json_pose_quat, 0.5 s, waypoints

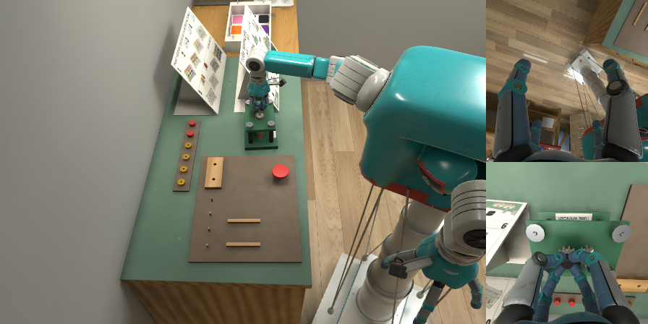R -203 -662 134, -1 0 -100, 97 -26 -1, 11, tips 0 -11 123, 12 0 122, 0 13 122, -12 0 122. L 418 -7 507, 0 0 -100, 0 -100 0, 126, tips 0 73 123, 73 0 123, 0 -73 123, -73 0 123. Base. Camera 782 -120 1165, -53 -35 -77, -48 87 -6
{"right": {"position": [-0.203, -0.662, 0.134], "rotation": [0.004, -0.793, -0.610, 0.002], "gripper": 0.011, "thumb": [0.000, -0.011, 0.123], "index": [0.012, 0.000, 0.122], "middle": [0.000, 0.013, 0.122], "ring": [-0.012, 0.000, 0.122]}, "left": {"position": [0.418, -0.007, 0.507], "rotation": [0.000, -1.000, 0.000, 0.000], "gripper": 0.126, "thumb": [0.000, 0.073, 0.123], "index": [0.073, 0.000, 0.123], "middle": [0.000, -0.073, 0.123], "ring": [-0.073, 0.000, 0.123]}, "base": [0.000, 0.000, 0.000]}

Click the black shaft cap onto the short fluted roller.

{"right": {"rotation": [0.004, -0.795, -0.606, 0.003], "gripper": 0.018, "thumb": [0.000, -0.015, 0.123], "index": [0.016, 0.000, 0.122], "middle": [0.000, 0.018, 0.123], "ring": [-0.016, 0.000, 0.123]}, "left": {"position": [0.419, -0.007, 0.507]}, "base": [-0.001, 0.000, 0.000]}
